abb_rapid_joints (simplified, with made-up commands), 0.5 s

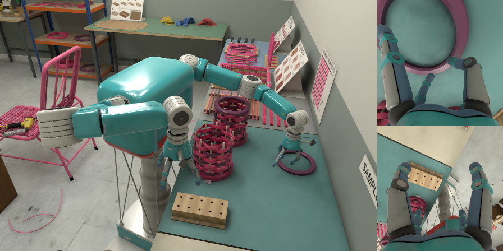R joints 122 95 -102 123 -64 88 54, 348 -349 282, 1 0 -100, -99 10 -1, 126, tips 0 -73 123, 73 0 123, 0 73 123, -73 0 123. L joints 77 29 -68 49 -99 84 6, 606 197 44, 0 0 -100, 89 -46 0, 39, tips 0 26 123, 95 0 110, 0 -26 123, -95 0 109. Torso joints 417. Base. Camera 679 -919 880, -39 74 -54, 88 47 2
T_ROB_R: MoveAbsJ [122.0,94.8,-102.3,123.3,-63.7,87.8,53.7], v10, fine, tool0;
T_ROB_R: g_MoveTo 126.1;
T_ROB_R: Set_thumb [0.0,-72.7,122.8];
T_ROB_R: Set_index [73.0,0.0,123.0];
T_ROB_R: Set_middle [0.0,72.9,123.0];
T_ROB_R: Set_ring [-72.9,0.0,123.0];
T_ROB_L: MoveAbsJ [76.8,29.0,-68.1,48.6,-99.1,84.1,6.3], v10, fine, tool0;
T_ROB_L: g_MoveTo 39.3;
T_ROB_L: Set_thumb [0.0,26.2,123.3];
T_ROB_L: Set_index [94.9,0.0,109.8];
T_ROB_L: Set_middle [0.0,-26.5,123.4];
T_ROB_L: Set_ring [-95.2,0.0,109.5];
Set_torso [417.3];
Set_base [0.0,0.0,0.0];

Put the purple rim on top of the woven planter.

T_ROB_R: MoveAbsJ [122.0,94.9,-102.3,123.4,-63.8,87.7,53.7], v10, fine, tool0;
T_ROB_R: Set_index [72.9,0.0,123.0];
T_ROB_R: Set_middle [0.0,72.9,122.7];
T_ROB_R: Set_ring [-72.6,0.0,122.7];
T_ROB_L: MoveAbsJ [72.9,42.1,-67.0,64.0,-97.8,85.1,8.0], v150, fine, tool0;
T_ROB_L: g_MoveTo 39.7;
T_ROB_L: Set_thumb [0.0,26.9,123.7];
T_ROB_L: Set_index [96.6,0.0,108.2];
T_ROB_L: Set_middle [0.0,-26.4,123.5];
T_ROB_L: Set_ring [-97.3,0.0,107.4];
